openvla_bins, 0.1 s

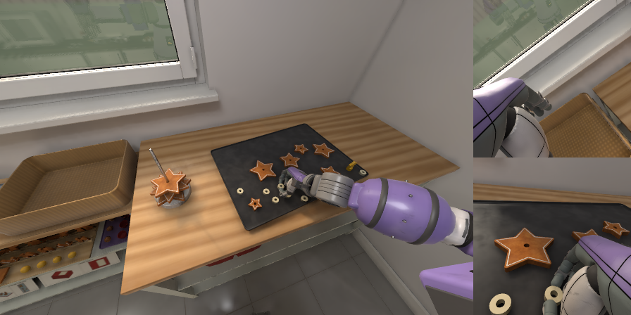R 161 111 588, -40 58 71, 16 -72 68, 9, tips 17 28 107, 18 61 109, 7 44 75, -10 40 66. L -491 -63 282, 1 68 73, 29 70 -65, 96, tips 15 12 123, 21 -106 124, 4 -106 125, -13 -107 122. Base. Camera 507, 0 -68 -73

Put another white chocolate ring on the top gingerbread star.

122 121 120 129 124 124 15 128 129 127 128 127 127 128 128 126 128 128 126 128 128 128 128 128 128 255 128 128 128 128 128 128 128 128 128 128 128 128 128 128 128
